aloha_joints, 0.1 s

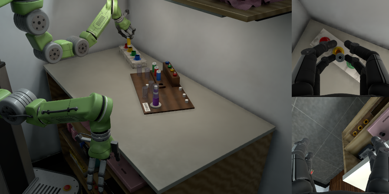R joints 4 9 71 28 127 138 33, 580 -235 841, 0 0 -100, 0 100 0, 126, tips 18 -74 147, 18 74 147, -18 74 147, -18 -74 147. L joints 67 18 52 56 143 108 -121, 318 795 952, 19 57 -80, 95 -31 0, 14, tips 18 15 147, 18 -15 146, -18 -17 147, -18 17 147. Torso joints 606. Base. Camera 920 -890 1556, -25 83 -51, 96 28 -1
[1.176, 0.312, 0.900, 0.978, 2.497, 1.878, -2.107, 0.11, 0.018, 0.015, 0.147, 0.018, -0.015, 0.146, -0.018, -0.017, 0.147, -0.018, 0.017, 0.147, 0.078, 0.160, 1.236, 0.488, 2.225, 2.411, 0.576, 1.00, 0.018, -0.074, 0.147, 0.018, 0.074, 0.147, -0.018, 0.074, 0.147, -0.018, -0.074, 0.147, 0.606, 0.000, 0.000, 0.000]

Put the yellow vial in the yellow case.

[1.188, 0.315, 0.881, 0.979, 2.516, 1.848, -2.093, 0.11, 0.018, 0.015, 0.147, 0.018, -0.015, 0.147, -0.018, -0.008, 0.144, -0.018, 0.008, 0.143, 0.078, 0.162, 1.235, 0.487, 2.225, 2.410, 0.576, 1.00, 0.018, -0.074, 0.147, 0.018, 0.074, 0.147, -0.018, 0.074, 0.147, -0.018, -0.074, 0.147, 0.606, 0.000, 0.000, 0.000]
